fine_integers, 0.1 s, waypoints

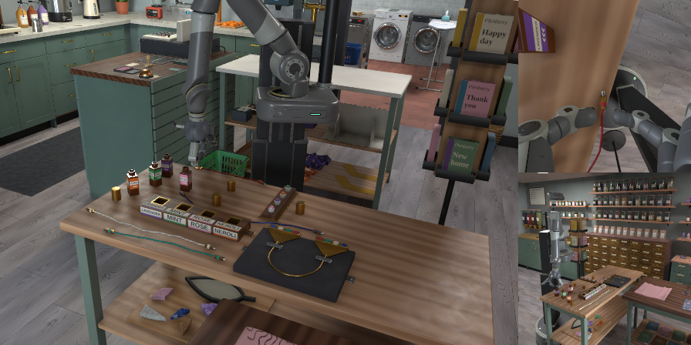R 92 -319 37, -10 2 -99, -97 23 10, 20, tips 0 -23 158, 30 123 159, 0 20 160, -30 123 159. Base. Camera 1697 -200 746, -90 6 -42, 5 100 5
9183,-31938,3692,19083,-24116,-1246,1989,0,-2288,15787,3034,12275,15878,0,2031,16004,-3034,12276,15877,0,0,0

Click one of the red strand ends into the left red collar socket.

9184,-31947,3182,19179,-24255,-1077,1980,0,-2267,15788,3034,12515,15640,0,2060,16018,-3034,12516,15639,80,0,1
